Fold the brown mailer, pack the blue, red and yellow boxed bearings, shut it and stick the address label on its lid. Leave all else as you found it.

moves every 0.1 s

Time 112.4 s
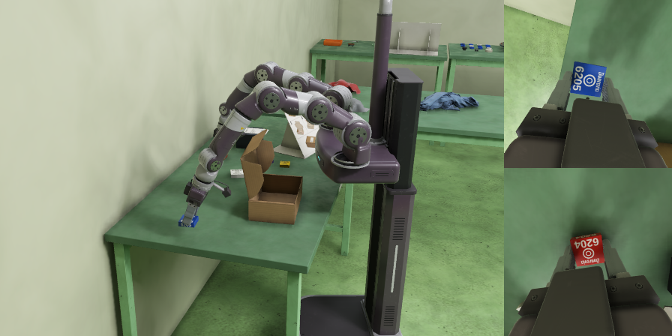C522 R460732867483598505530500595049e515631837 L445721682466594506518500598055e512616687

R501468499
R501462499
R501473499
hold
hold
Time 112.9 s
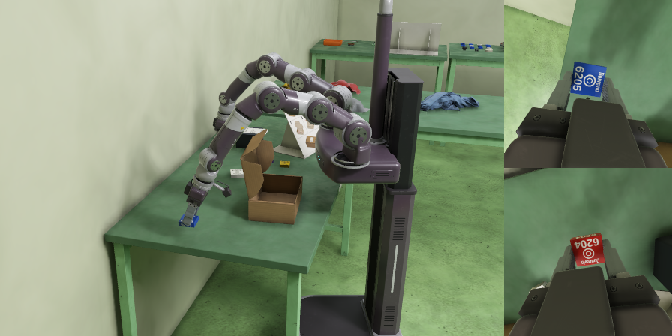C522 R461721867484598505530500595049e517622836 L445721681466594506518500598055e512616687

hold
B499500500
B493501500
B480502500
B466503500
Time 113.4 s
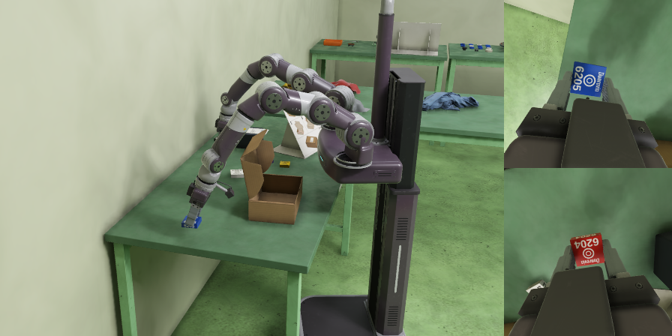C522 R465722866484599505530500595049e521622836 L450722681467594506518500598055e515615687

B454504499
B445505499
B440506499
R500499499 B440506499
B443506499
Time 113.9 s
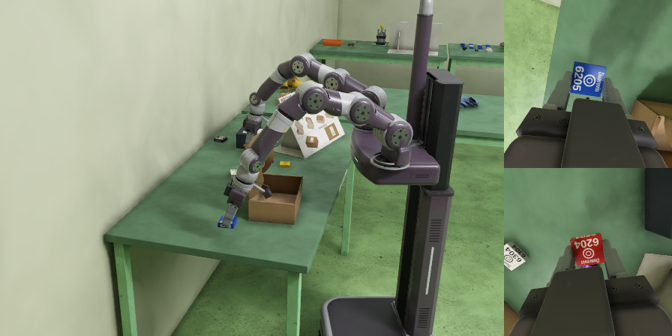C522 R497721864483598505530500595049e550622833 L482720679466594506518500598055e544615684

B450505500
B459504500
B472502500
B486501500
hold
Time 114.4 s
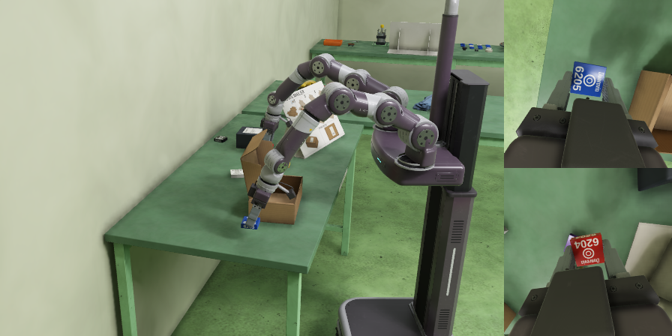C522 R514721862483598506530500595049e569622832 L498720677466594506518501598055e563616683

hold
hold
hold
hold
hold
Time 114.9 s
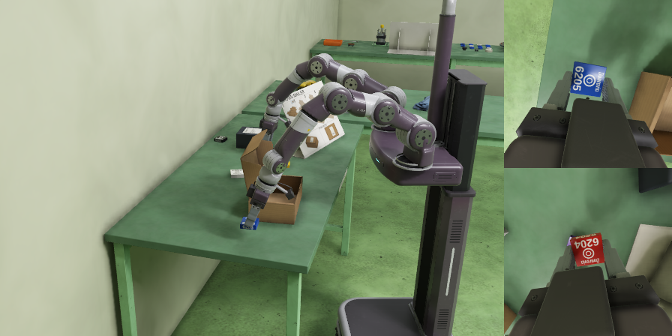C522 R513721862483598506530500595049e569622832 L497721677466594506518500598055e563615683

hold
hold
hold
L514489514
L527479528
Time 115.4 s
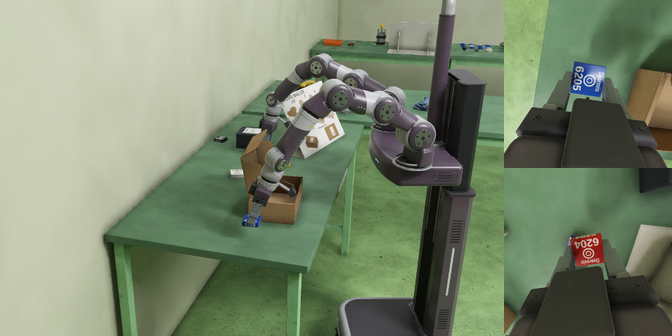C522 R513721862484598506530500595049e569622832 L499719679466594506518500598055e564613684

L532474534500501500500
L532475535
L531478536
L529480537501501500500
L526485542
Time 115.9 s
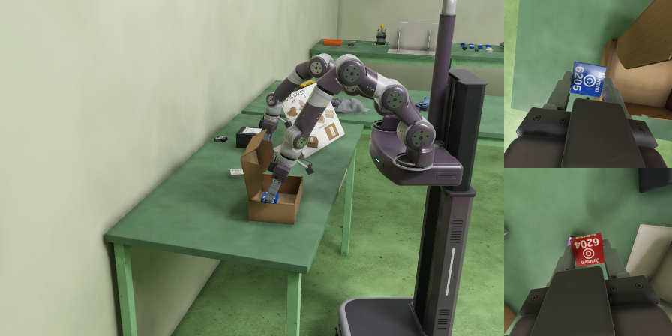C522 R513721862484598505530500595049e569622832 L516706701466594506519501598055e575596696

L520490546501501499500
L512498549
L505505550
L501509551501501500500
L501509548
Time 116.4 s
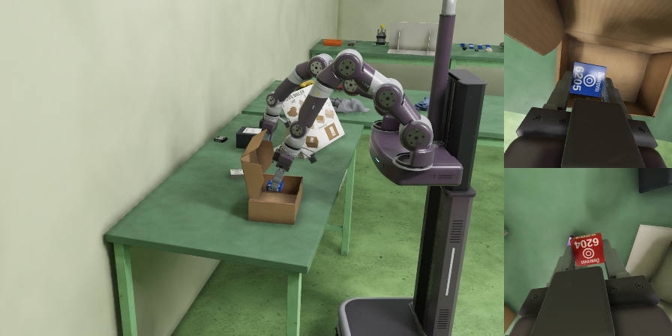C522 R513721863484598506530500595049e569622831 L520708727467594507521500598055e577595711

L502505531
L502501511
hold
L502500499
hold
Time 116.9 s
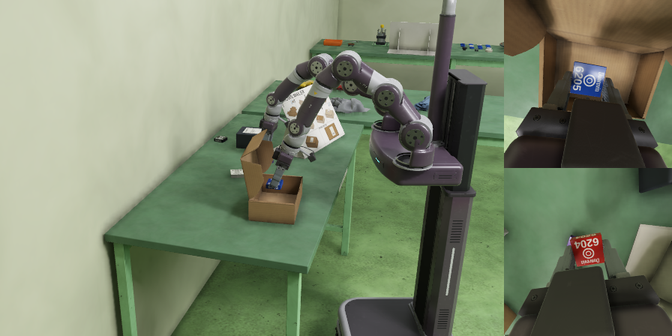C522 R513721862484598506530500595049e569622831 L520709732467594507521500598055e576597715

L502499501
L507499504500499500500
L511501506500497500500
L509513505
L504527501
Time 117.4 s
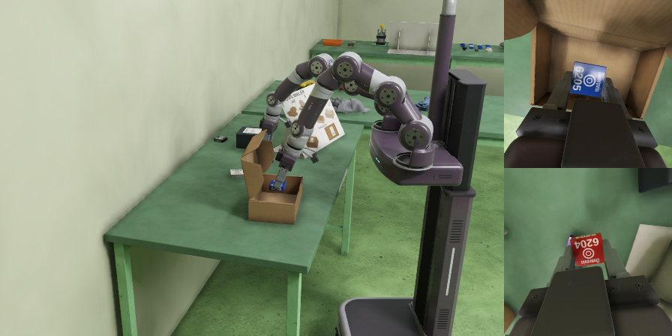C522 R513721863483598505530500595049e569622831 L523713734467594506518500598055e577599718

L502534499
L501534499
L502534499
L502532499
L502524499
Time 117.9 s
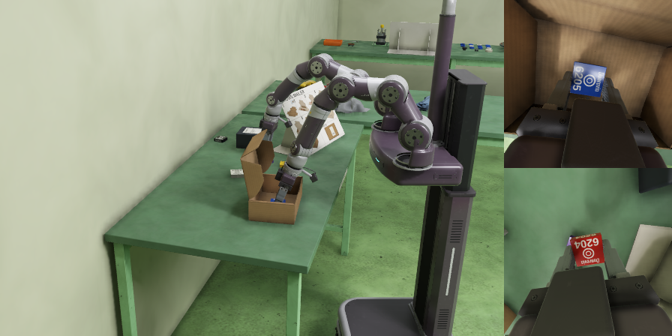C522 R513721863483598505530500595049e569622831 L523732734467594506518500598055e575616719

L501514499
L501507499
L501505499500500500510
L501505499500500500508
L501505499
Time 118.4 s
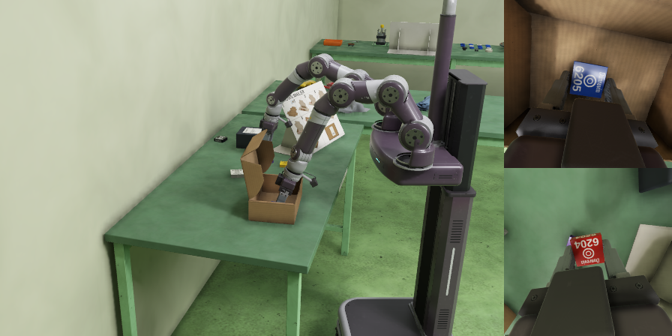C522 R513721862483598505530500595049e569622831 L523735734466594506518500598063e575621719

hold
hold
hold
hold
hold
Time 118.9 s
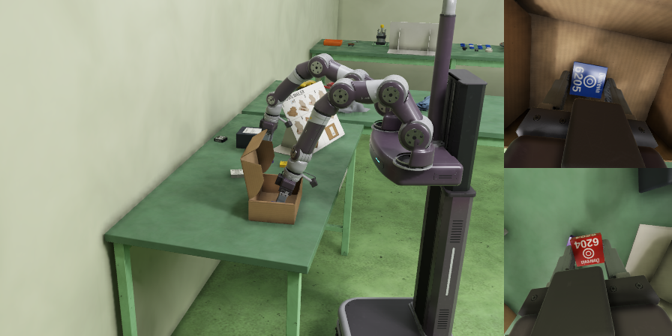C522 R513721862484598505530500595049e569622831 L523735734466594506518500598063e575621718

hold
hold
L502499498
hold
hold
hold
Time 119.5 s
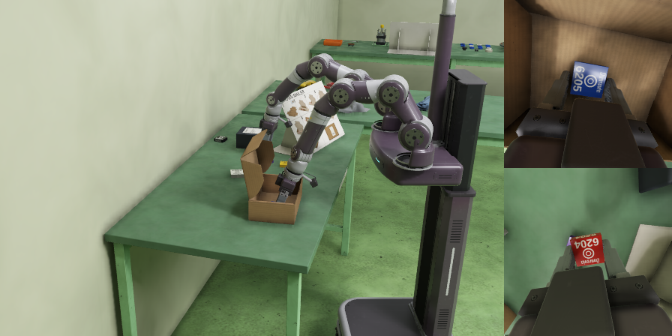C522 R513721862484598505530500595049e569622831 L523735734466594506518500598063e575621718

R506493478500499500500 L501484499
R512487457 L501468499
R515483448500499500500 L502461498
R515484447500498500500 L502462498
R514485448 L501462500
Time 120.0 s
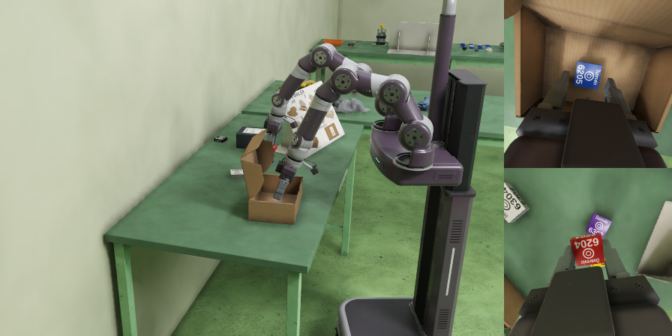C522 R518716843483598506528499596049e571608821 L523720734466594506518500598063e576607718

R514486448499498499500 L501464499499501500500
R514486448499498499500 L501472495497507500500
R515485448 L501479491495514501500
R514485447499498500500 L501483488493517502500
R514485447 L501483488493518503500
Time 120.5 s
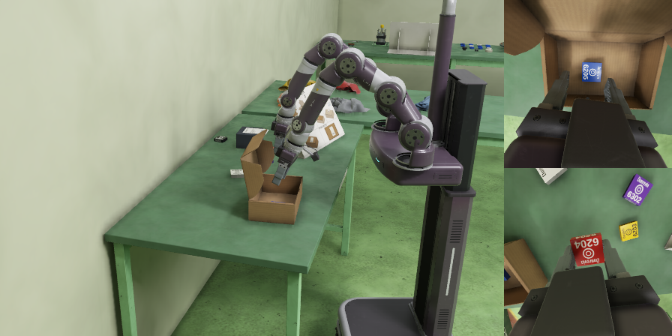C522 R525709815483598505525499597049e575596804 L523706731465594506535507593063e579594715

R514485448499498500500 L501483489493517502500
R514486448499498499500 L501482489493517502500
R514486448499498499500 L501483489492517502500
R513486447500498500500 L501483489492517502500
R510489447500498500500 L500482489493518502500
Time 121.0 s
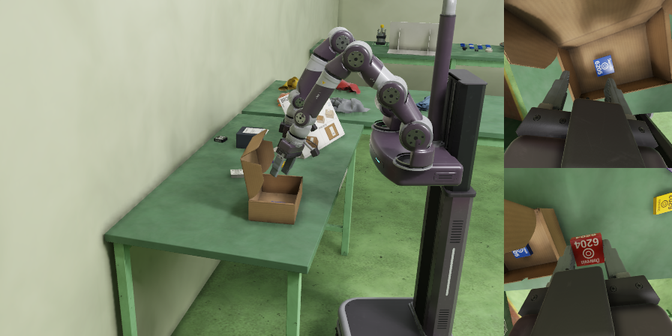C522 R532702788483598505522499597049e582588788 L523697725463593505562520575063e584588711

R507494446499498500500 L501482489493518502500
R499503447 L500482489493517503500
R491511449499498500500 L500483489493517503500
R485517451 L500483489492517502500
R482518456499498500500 L500482490492518502500
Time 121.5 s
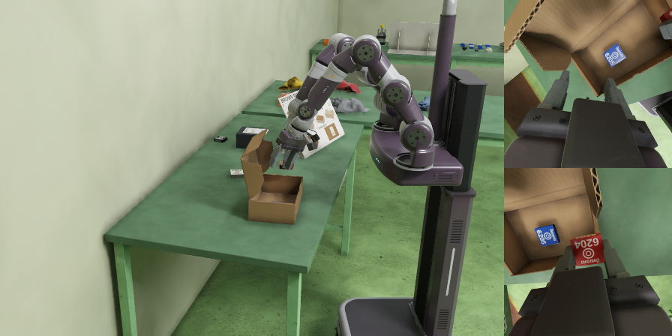C522 R530705761483598504520499598049e579594773 L523688719461592505582532548063e590582707

R489512473 L501482490493518502500
L501482490493517502500
R500499499 L502482491492517502500
L501482491492517502500
L500483490493517502500
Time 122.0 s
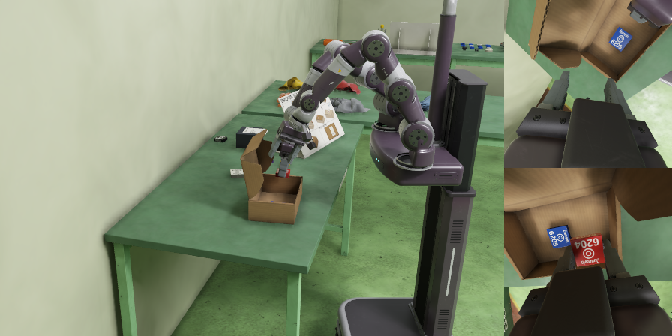C522 R527708754483598503518500598049e577598769 L523679714460591506591539518063e596578703

L500483489493518502500
L501482489493518502500
L501483491493516503500
L501490495496510502500
L501496499
